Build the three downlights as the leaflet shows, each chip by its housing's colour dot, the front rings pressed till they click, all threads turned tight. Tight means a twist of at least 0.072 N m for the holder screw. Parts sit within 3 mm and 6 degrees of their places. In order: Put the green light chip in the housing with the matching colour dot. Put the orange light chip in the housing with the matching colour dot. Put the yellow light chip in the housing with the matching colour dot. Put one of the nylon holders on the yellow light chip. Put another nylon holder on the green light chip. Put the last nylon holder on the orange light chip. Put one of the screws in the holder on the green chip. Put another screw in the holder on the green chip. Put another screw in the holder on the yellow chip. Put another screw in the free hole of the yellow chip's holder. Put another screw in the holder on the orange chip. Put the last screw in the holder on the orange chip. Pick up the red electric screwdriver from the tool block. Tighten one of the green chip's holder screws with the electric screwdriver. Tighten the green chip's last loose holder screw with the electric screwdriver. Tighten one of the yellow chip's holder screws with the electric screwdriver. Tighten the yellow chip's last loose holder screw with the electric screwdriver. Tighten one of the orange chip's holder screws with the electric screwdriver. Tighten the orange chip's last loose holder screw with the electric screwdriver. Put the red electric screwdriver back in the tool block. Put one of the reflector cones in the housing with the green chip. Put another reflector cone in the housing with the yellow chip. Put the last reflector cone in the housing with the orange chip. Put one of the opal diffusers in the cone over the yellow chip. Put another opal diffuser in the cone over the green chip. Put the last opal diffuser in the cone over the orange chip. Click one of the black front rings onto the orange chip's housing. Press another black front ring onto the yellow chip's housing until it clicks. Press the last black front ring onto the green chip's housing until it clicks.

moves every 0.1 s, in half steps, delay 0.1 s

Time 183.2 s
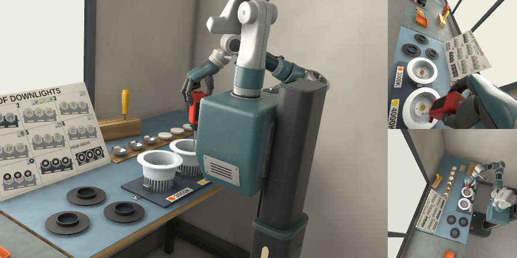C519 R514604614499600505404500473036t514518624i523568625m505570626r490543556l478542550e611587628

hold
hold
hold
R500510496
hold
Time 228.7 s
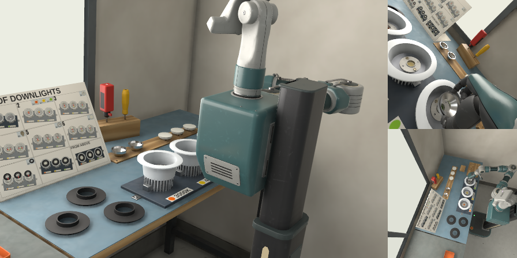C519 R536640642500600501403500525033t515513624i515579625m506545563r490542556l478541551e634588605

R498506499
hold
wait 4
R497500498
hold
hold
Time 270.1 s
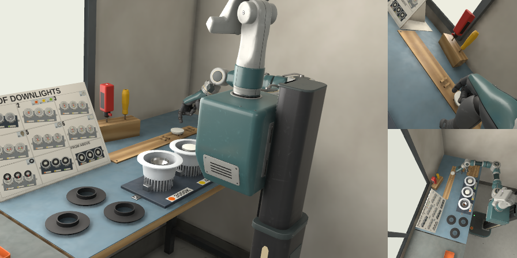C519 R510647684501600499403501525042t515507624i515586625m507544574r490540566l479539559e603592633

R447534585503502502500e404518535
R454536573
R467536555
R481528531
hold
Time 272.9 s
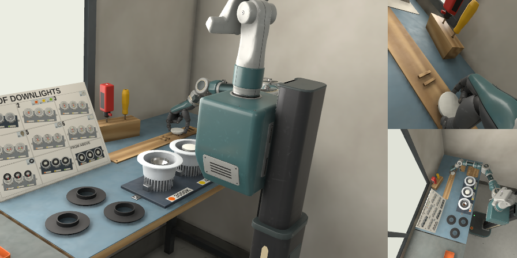C519 R499662703500600500403500525034t515513624i515580625m507544571r490540563l479539557e579600641

Rm500500497r500500497l501501498
Rm500500497l500500498
Rm500500497r500500497l500500498
hold
R499488495m500500497r500501497l500501498
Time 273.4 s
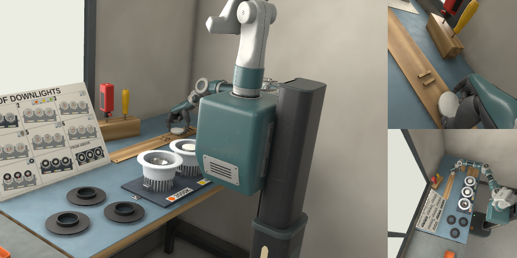C519 R499662702500600500403500525034t515513624i515580625m507544567r490540560l479540554e579600641

R499472490502498501500
R495462466502492501500
R490466428500480500500m500501498r499501499l500501498
R482472398500472500500
R480474385500468500500
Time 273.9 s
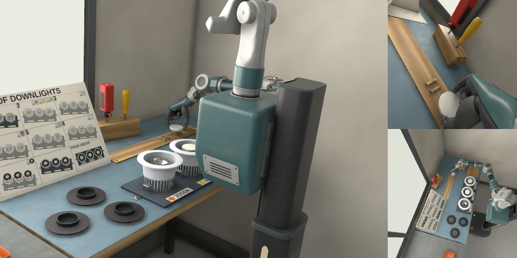C519 R497656693500600501401500516034t515513624i515580625m507544564r490541557l478541552e583598640

R480474383498468499500r500501499e527486493
R480474383498468499500e519486495
R479472384498468499500e514488497
R479474384500468500500
R479474384500468500500
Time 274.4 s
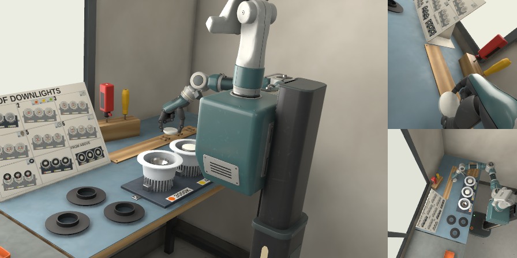C519 R492650665500600501401501488034t515513624i515580625m507545563r490542556l478541551e590594638

R479474384498468499500
R479474384498468499500
R479474384500468500500
R481474385500468500500
R481474385498468499500
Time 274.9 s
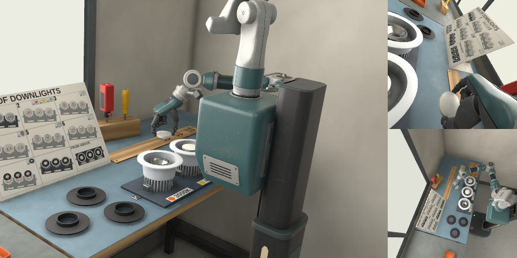C519 R486643634501600502409501459034t515513624i515580625m507545563r490542556l478541551e588594639

R481474385498468499500e466496510
R482474384498468499500e459494510
R486474384500468500500e459490510
R493474384500468500500
R507476385500468500500
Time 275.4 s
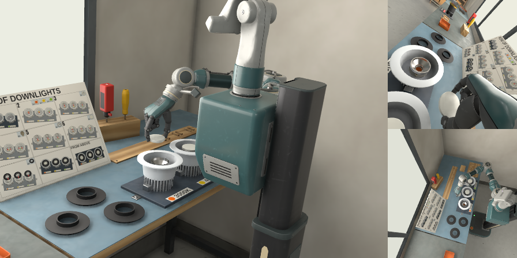C519 R482638608501600502422502437034t515513624i515580625m507545563r490542556l478541551e580593641

R518476385498470499500
R527484390498472499500
R529496398498474499500
R524518421500478500500
R515540453
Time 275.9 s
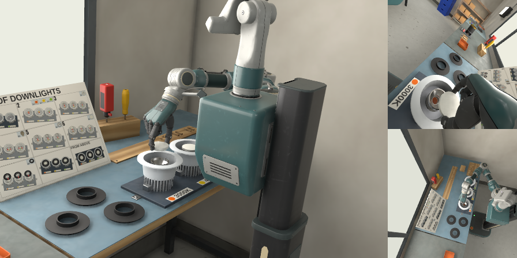C519 R487634581501600502440502420034t515513624i515580625m507545563r490542556l478541551e570592642

R505542480498496499500
R502524492498498499500
hold
hold
R499506497
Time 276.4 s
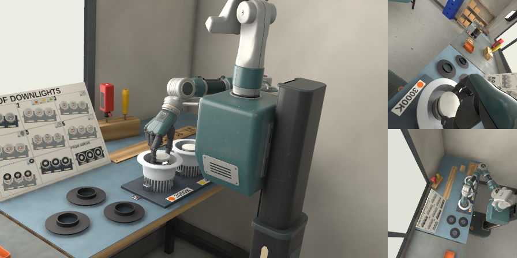C519 R489641577501600501443502418034t515513624i515580625m507545563r490542556l478541551e568595642

R500514500e503496499
R500516500e507502500
R500510500t501511499i502488499r500501500e507504500
R499504497t500504500i500496500e503502499
Rt500499500i500501500r500499500
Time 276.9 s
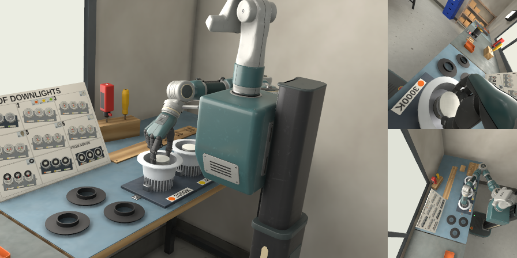C519 R489644578501600501443501418034t515513624i515580625m507545563r490542556l478541551e568596642

Rt500499500r500499500
Rt500498500i500502500
Rt500498500i500502500
Rt500497500i500502500
Rt500498500i500502500m500500502r500500501l500499501
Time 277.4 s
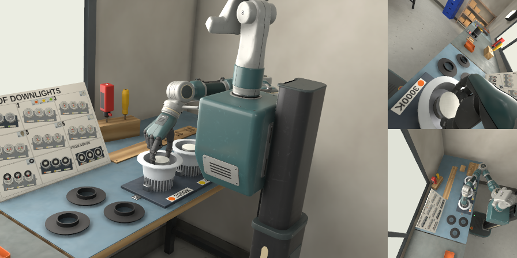C519 R488643578501600501443502418039t515510624i515583625m507545563r490542556l478541551e568596642

Rt500499500m500499506r500498503l501497503
Rm500500506r500499506l500498505
Rt500501500m500500506
Rm500500505r500500503l500500502
Rm500499505r500500502l501500502
Rr500500502
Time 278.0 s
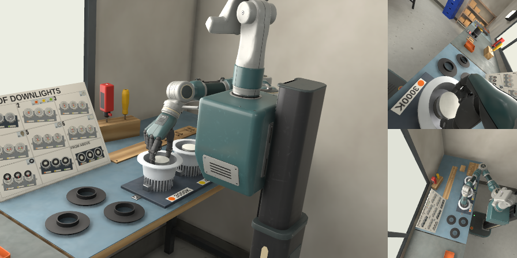C519 R488644578501600501443502418040t515509624i514584625m507544572r490540562l478539556e568596642

Rr500500502
R500498496r500500502l500500502
R500486496r500500502
R499474497l500500502
R501468498
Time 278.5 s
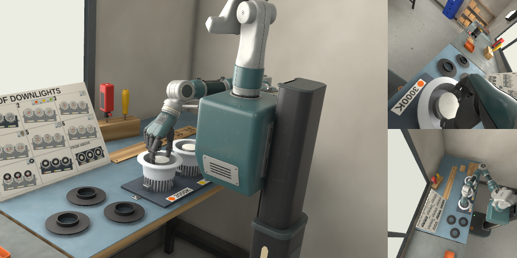C519 R488642578501600501443502418039t515509624i514584625m507543574r490540565l479539559e568595642

R501470498
R502480497
hold
hold
R499500497
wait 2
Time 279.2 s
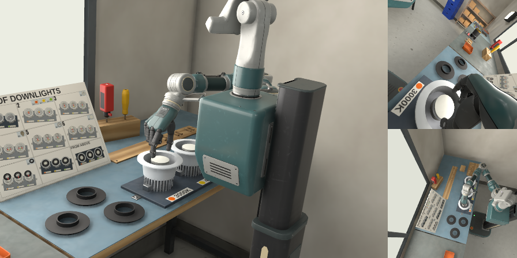C519 R488637578501600501443502418039t515509624i514584625m507543574r490540566l479539559e568593642

hold
R499502497
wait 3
Rt500499500i501501500m500500501
Rt500495501i502507501m499501512
Rt500487501i505512501m498510532
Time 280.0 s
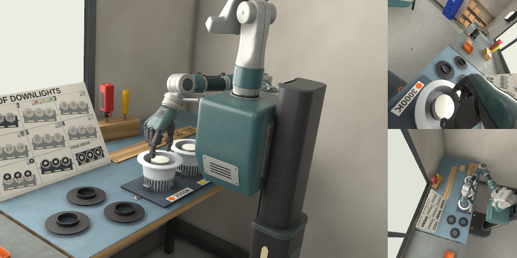C519 R488637578501600501443502418040t515509624i515585625m507543575r490540566l479539559e567593642

Rt500482499i506518499m499538547
Rt501484498i506512499m500560538
Ri505509498m502547518
Rm502529502
Rm501511499
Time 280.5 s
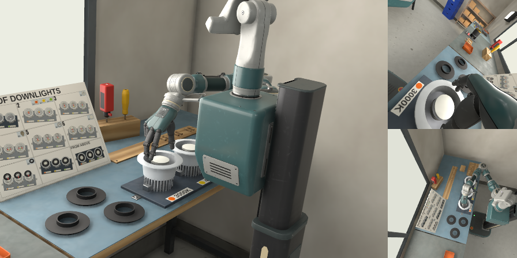C519 R488637578501600501443502418096t515488623i523604625m506598626r490540566l479539559e568593642

hold
R496486491t499505501i500495500m500491500
R486464480t499510501i500490500m500488500
R467464459t500513501i500490500m500488500
R444488434t500512500m500495500e406488497
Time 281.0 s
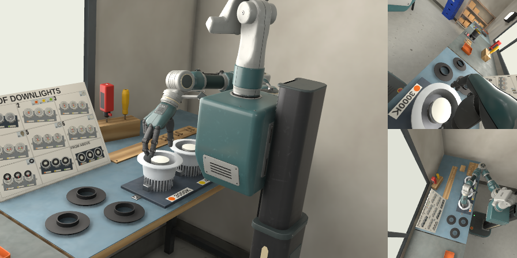C519 R487633576501600501443501418085t515495624i523595627m506595625r490540566l479539559e565592642

R427514416t500505500i500500499m500495500
R423524411t500504500i500497500m500496500
R424524410499500502500t500504500i500498500m500498500
R426526411t500509500i500496500m500497500r500500498l500500498
R426524411t500501500i500501500m500499500r500500501l501500500e392510454
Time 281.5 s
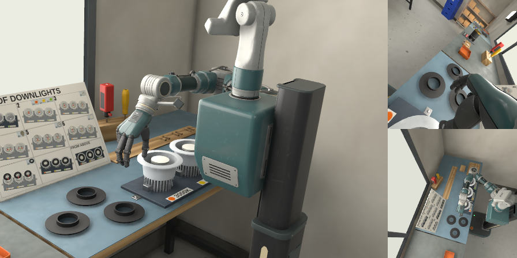C519 R468637555501600501444502417069t515506624i524590626m506589625r490540566l479539559e536592638

R426526411499502502500i500499500r500500501e398510445
R424526410i500499500r500500501l500500501e402508438
R423526411t500498500
R424526412
R425522412499500502500
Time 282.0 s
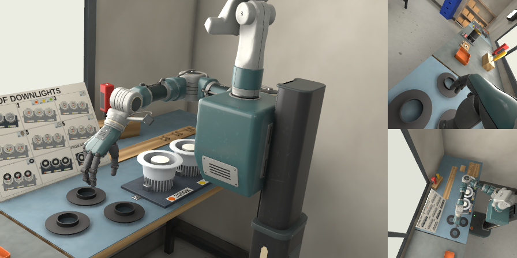C519 R449643533501600501443501418067t515506624i523588626m506588625r490540566l479539559e510594623

R426532413
R430544418
R445556436e455530431
R467564461e478536456
R488552486e497542482
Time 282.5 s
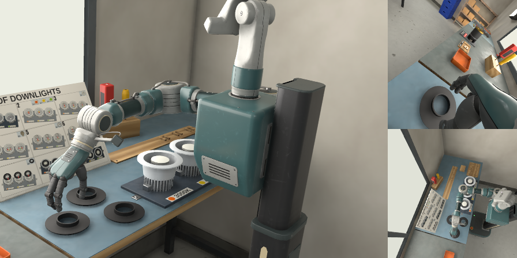C519 R433653514501600501443501418068t515506624i523588626m506588625r490540566l479539559e493600603

R499530497
hold
hold
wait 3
R502500501
hold
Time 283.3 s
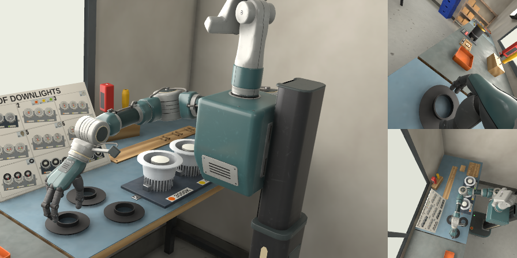C519 R432659513500600500443501418068t515506624i523588626m506588625r490540566l479539559e492606600

hold
hold
R505512496499500502500
R509524494e507530500
R508528495e510540499
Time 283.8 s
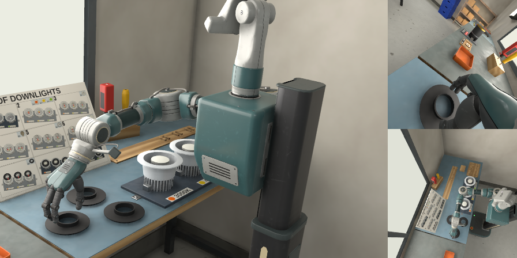C519 R432661513500600500443500418068t515506624i523588626m506588625r490540566l479539559e492606601

R504520498e508536495
R501510498
R501504498
hold
Rt500502500i500498500m500497500
Rt500505500i500496500m500495500
Ri500496500
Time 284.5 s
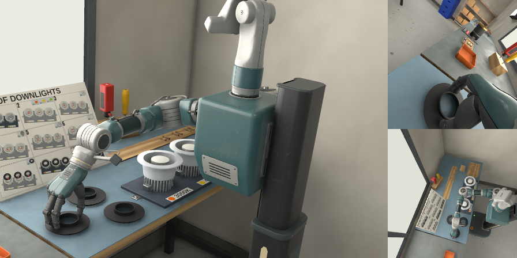C519 R433664513500600500443500418064t515507624i523587626m506586625r490540566l479539559e494612600

Rt500505500i500496500m500495500
Rt500504500i500496500m500495500
Rt500499500i500496500m500495500
Ri500495500m500495500
Ri500495500m500501500
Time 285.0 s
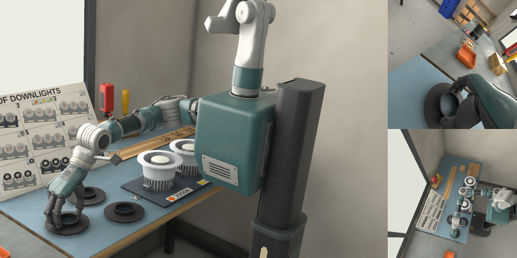C519 R433664513500600500443500418056t515510624i523581626m506580625r490540566l479539559e494612600

Ri500495500m500502500
Ri500498500m500502500
Rt500506500m500495500
Rt501512499i500497499m500492498r500500497l501501498
Rt501517499i500494499m500492499
Ri499493499r500500497l501500497
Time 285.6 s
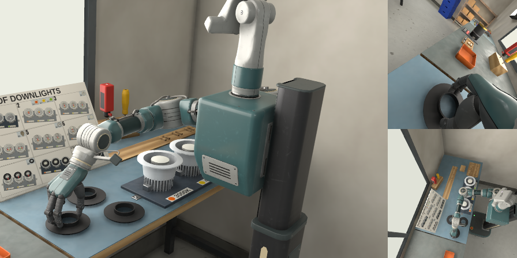C519 R433664513500600500443500418053t515510624i524578626m506578625r490540566l479539559e494612600

Rt501516499i499491499m500493499r500500497l500500498
Rr500500497l500500498
Rr500500497l500500498
Rr500500497l500501498
R501490498
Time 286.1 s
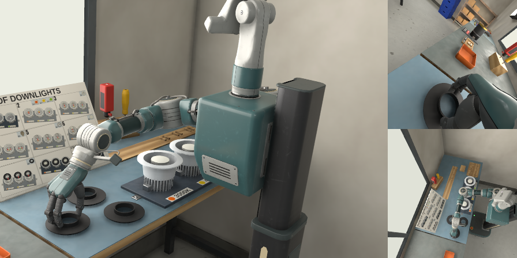C519 R433664513500600500443500418052t515511625i524578625m506578625r490540561l479540555e494612600

R501470498r500501497l500501498
R512450512
R532436536
R554438561r499501499l500501498
R567446575
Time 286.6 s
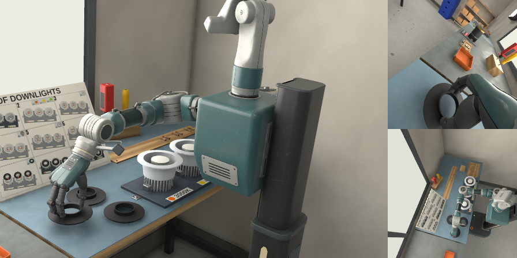C519 R436654517500600500443500418052t515511625i524578625m506578625r490541557l479541553e497607608

R574456582
R576458583t500516498r500501499e575474581
R576458583e583470578
R574458582
R574460582
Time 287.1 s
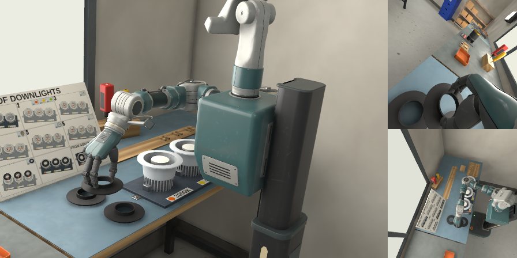C519 R453644536499600500443499418052t515511624i524578625m506578625r490542556l478542551e512602624

R574460582
R575458585
R573458584
R574458582
R574460582e620474526
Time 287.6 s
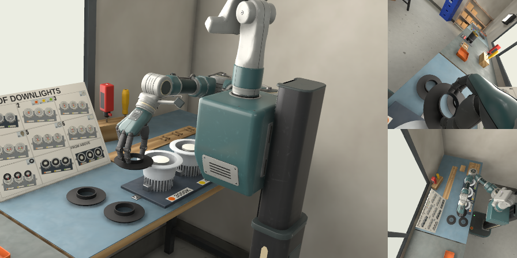C519 R471633558499600500443499418052t515511624i524578625m506578625r490542556l478542551e538597638

R570474577e620484519
R561500569503500499500e605500508
R544530550e583514501
R524548526
R508546507
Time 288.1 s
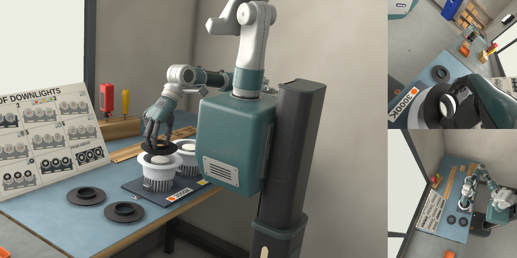C519 R488631577499600501443500418052t515511624i524578625m506578625r490542556l478542551e568596642

R501528498
hold
hold
Rt502515499r500501500
hold
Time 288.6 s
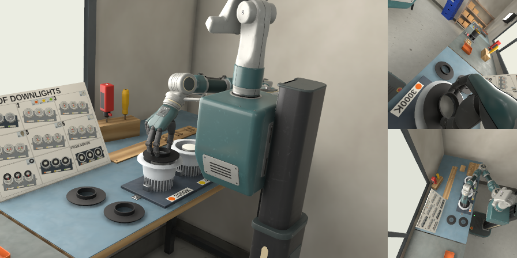C519 R489636577500600501443500418052t515511624i524578625m506578625r490542556l478542551e568598642

hold
hold
R498498496
hold
hold
hold
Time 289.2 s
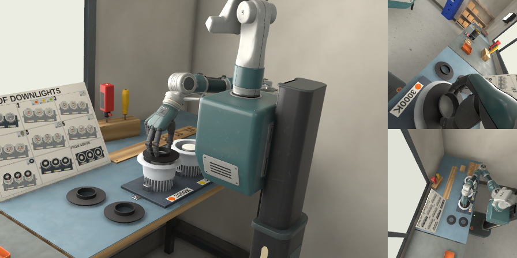C519 R488636577500600501443500418052t516511625i524577625m506578625r490543556l478542551e568598642

R499508497
R499514497
R499516497
R500514496
R500514496
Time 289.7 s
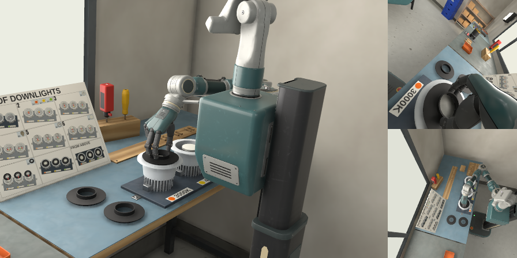C519 R488639577500600501443500418052t516511625i524577625m506578625r490543556l478542551e568599642

R500514496
R501518498
R501524498t500516498
R501530498
R501534498
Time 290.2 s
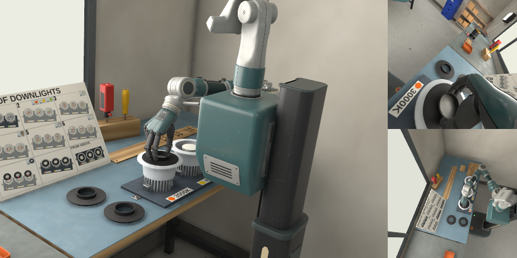C519 R488640577499600501443500418052t515509624i524576625m506576625r490543556l478542551e568600642

hold
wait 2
R503522499
R503512499
R503502499
R503494499
